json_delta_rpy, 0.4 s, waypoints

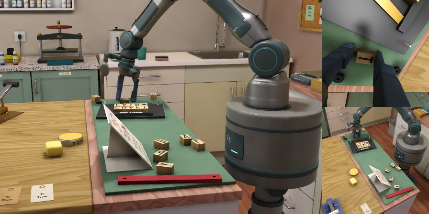R 494 -413 39, 22 -2 -98, 97 -7 22, 48. Base. Camera 817 1267 429, -28 -93 -24, -96 29 0

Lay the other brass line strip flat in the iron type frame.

{"arm": {"position": {"x": 1.9, "y": -0.3, "z": 0.6}, "rotation": {"roll": 0.0, "pitch": 0.1, "yaw": 0.0}}, "base": {"forward": 0.0, "left": -0.1, "turn_left": 0.0}}
